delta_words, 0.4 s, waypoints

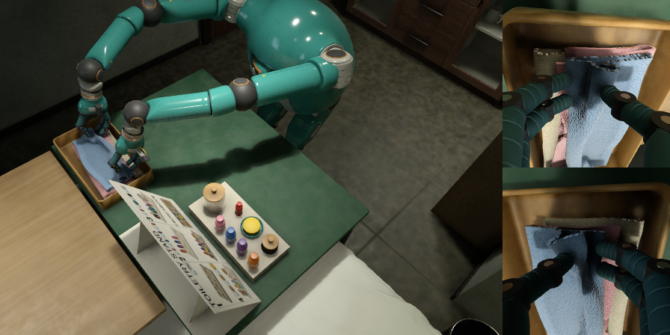R -481 993 844, -18 97 -16, 72 24 65, 20, tips 0 -21 146, 12 17 147, -12 17 146. L -353 993 701, -33 94 -11, -68 -31 -67, 26, tips 0 22 146, 12 -21 147, -12 -21 146. Base. Camera 1057, 4 81 58, 100 -5 0

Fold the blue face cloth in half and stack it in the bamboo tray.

R right 11 up 4 away 9 tipaway 6 tipright 7 open 7t500498500i500505500m500505500 L right 11 up 7 away 10 tipaway 6 cw 1 tipright 2 open 1t500500500i500499500m500500500
